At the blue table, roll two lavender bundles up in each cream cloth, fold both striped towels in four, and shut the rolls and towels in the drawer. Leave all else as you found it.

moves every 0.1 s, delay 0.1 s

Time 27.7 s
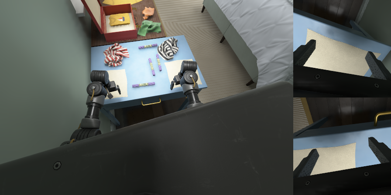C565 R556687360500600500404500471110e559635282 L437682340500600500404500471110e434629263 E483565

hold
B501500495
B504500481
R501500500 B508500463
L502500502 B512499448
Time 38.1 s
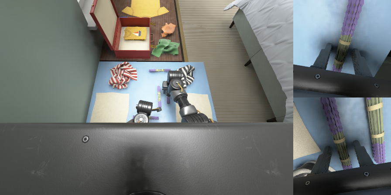C566 R538701352500600500400500508047e551631277 L495701303500600500497500400043e444637250 E500566

L500500500500500500497
R500500500500500500497
L500500500500500500497
R500500500500500500497
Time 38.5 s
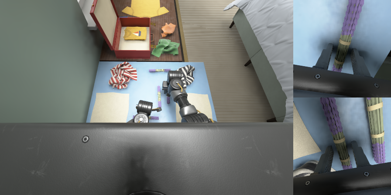C566 R538701352500600500400500508041e551631277 L495701304500600500497500400040e444637250 E500566

L500500500500500500497
R500500500500500500497
L500500499500500500497
R500500500500500500497
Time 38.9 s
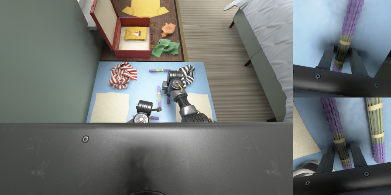C566 R538701352500600500400500508034e551631277 L495701304500600500497500400034e444637250 E500566

L500500500500500500497
R500500500500500500497
L500500500500500500497
R500500500500500500497
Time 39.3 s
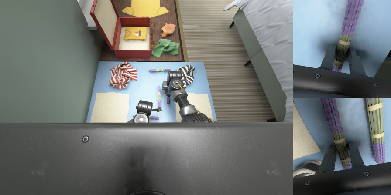C566 R538701352500600500400500508028e551631277 L495701303500600500497500400028e444637250 E500566

L500500500500500500497
R500500500500500500497
hold
R500500500500500500497
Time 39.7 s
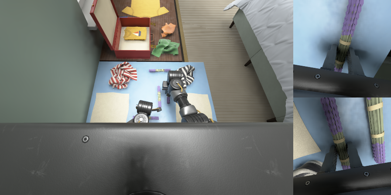C566 R538701352500600500400500508023e551631277 L495701303500600500497500400023e444637250 E500566

hold
L500500500500500500497
L500500500500500500496
L500500500500500500508
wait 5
R500489497 L498492500
R500479494 L495484501
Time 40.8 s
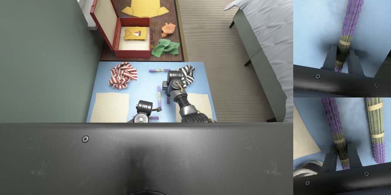C566 R538701352500600500400500508023e551631277 L495701303500600500497500400023e444637250 E500566

R502476491 L491482502
R506479488500501500500 L488485503
R511482483500507500500 L483489504
R515485478499515500500 L478493505
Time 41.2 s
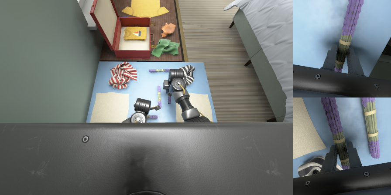C566 R539691348500600501400500510023e556633271 L491694304500600500496500400023e437637254 E500566

R520489475499519500500 L473497506
R521493475500520500500 L472499506
R521497478500519500500 L470500506
R519499482500519500500 L470500507
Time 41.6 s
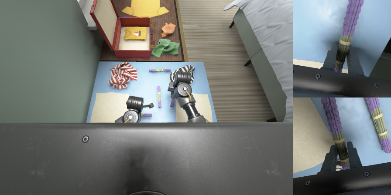C566 R546687339500600500405500532023e561635264 L482692306500600500497500400023e432637252 E500566

R518502487500520500500 L470500507
R518504489499520500500 L470500507
R518504490499519500500 L470500507
R517503489500519500500 L470501507
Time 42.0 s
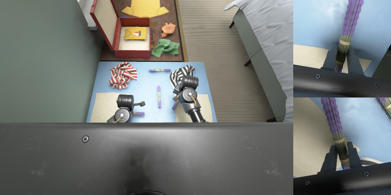C566 R554687333500600500418500557023e565637258 L469692309500600500496500400023e427638249 E500566

R517503489500520499500 L470500507
R517503489500520499500 L470500507
R517503490500519500500 L470500506
R517503490500519500500 L470500507
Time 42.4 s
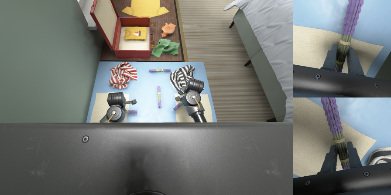C566 R562689328500600500439500579023e569637253 L455692312500600500497500400023e424638245 E500566

R517504489500519500500 L470500507
R518504489500519500500 L470500507
R518503490500520500500 L470500507
R517503490500520499500 L471500507500501500500
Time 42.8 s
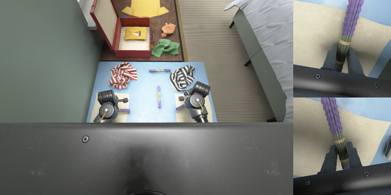C566 R569690324500600500463500593023e570637249 L443692315500600500496500400023e424638243 E500566

R517503489500520499500 L473501506
R517504489500519500500 L477503505
R516504491500519500500 L483505504
R514506492499518500500 L489508503
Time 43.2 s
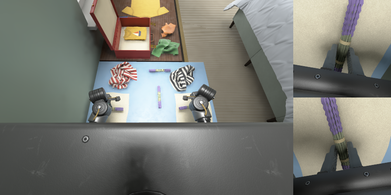C566 R576692319500600500490500600023e571637246 L433693318500600500496500400023e426638244 E500566

R510507495500511500500 L495510501
R506509496500505500500 L499512500
R502511498 L500512500
R501512499 L500511500
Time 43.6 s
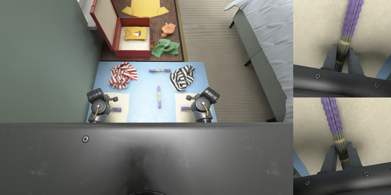C566 R579694317500600500504500600023e569638246 L431697318500600500496500400023e429638244 E500566

R500512500 L500507500
R500511500
R499507500
hold
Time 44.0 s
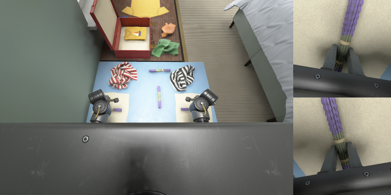C566 R579700317500600500505500600023e563638247 L431700318500600500496500400023e432638244 E500566

R500500500
hold
hold
R500500500500500500519 L500500500500500500519
hold
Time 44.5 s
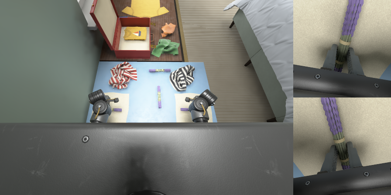C566 R579700317500600500505500600023e563638247 L431700318500600500496500400023e432638244 E500566

hold
hold
hold
hold
R500494500500500500504 L500495500
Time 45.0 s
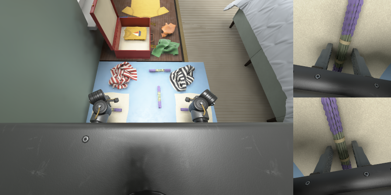C566 R579700317500600500505500600042e563638247 L431700318500600500496500400042e432638244 E500566

R500483500 L500485500
R501475500500500500508 L500477500500500500503
R500472500 L500475500
R500478500 L509481502500504500500
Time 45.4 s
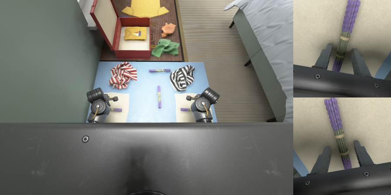C566 R579692317500600500505500600050e573637245 L431692318500600500496500400044e425638244 E500566

L524490507500511500500
R500498500 L536498510500517500500
L540500512500520500500
L540500512500520500500
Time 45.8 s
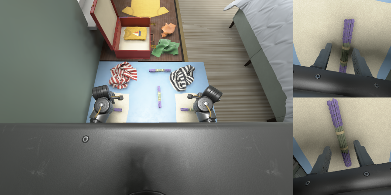C566 R580689317500600500505500600050e576637245 L441690321500600500479500402045e424637247 E500566

L540499511500520500500
L540499511500520499503
L540500511500520499500
L540500511500519499500
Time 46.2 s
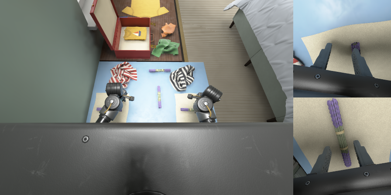C566 R580689317500600500505500600050e576637245 L457690326500600500452500412046e430637254 E500566

L540500511500519500500
L540499512500519500500
L540500511500520500500
L539500511500520499500
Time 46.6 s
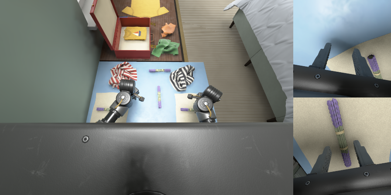C566 R579689317500600500505500600050e576637245 L474690330499600500430499429048e438636261 E500566

L540500511500520499500
L536499510500517500500
L522499506500510500500
hold
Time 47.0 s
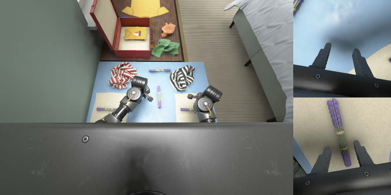C566 R579689317500600500505500600050e576637245 L489690334499600500414499449048e448633268 E500566

hold
hold
L499500500
R500499503
